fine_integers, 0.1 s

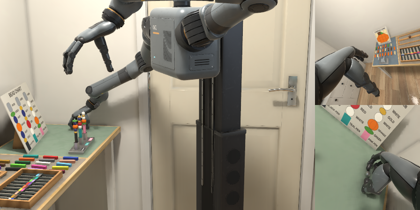R 311 -722 0, 7 -1 -100, 93 -37 7, 14, tips 17 25 107, 26 67 109, 6 44 75, -13 40 67. L 464 274 471, 6 -1 -100, -100 0 -6, 96, tips 17 13 122, 29 -106 123, 6 -107 125, -18 -107 121. Base. Camera 723 1416 639, -36 -90 -23, -93 38 -2
31145,-72220,-8,25656,17327,777,1359,1710,2516,10724,2577,6688,10922,560,4362,7460,-1311,4024,6667,46424,27385,47077,-21949,21994,-809,9600,1686,1264,12196,2906,-10598,12349,560,-10690,12459,-1799,-10703,12099,0,0,0

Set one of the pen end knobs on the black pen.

31172,-72208,-107,25654,17333,777,844,1710,2916,10824,2477,6188,10922,560,4363,7471,-1325,4076,6624,46431,27324,47082,-21950,21992,-804,9600,1684,1264,12196,2906,-10598,12349,560,-10690,12459,-1799,-10703,12099,0,-15,-2
